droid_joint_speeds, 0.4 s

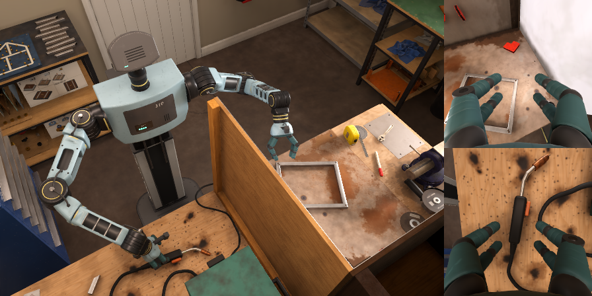R joints 83 44 -100 84 -80 67 -146, 516 -181 113, -4 25 -97, 100 5 -3, 55, tips 19 -36 131, 19 36 131, -19 36 131, -19 -36 131. L joints -23 49 44 125 76 -77 77, 443 407 274, 67 -24 -70, -34 -94 0, 52, tips 19 34 131, 19 -34 131, -19 -35 131, -19 35 131. Torso joints 856. Base. Camera 1044 -159 1454, -52 25 -82, 46 89 -2

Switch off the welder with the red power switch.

[-0.04, -0.05, 0.06, 0.11, -0.09, -0.34, 0.58, 0.51, 0.000, 0.000, 0.000, 0.000, 0.000, 0.000, 0.000, 0.000, 0.000, 0.000, 0.000, 0.000, 0.00, 0.00, 0.00, 0.00, 0.00, 0.00, 0.00, 0.54, 0.000, 0.000, 0.000, 0.000, 0.000, 0.000, 0.000, 0.000, 0.000, 0.000, 0.000, 0.000, 0.000, 0.000, 0.000, 0.000]
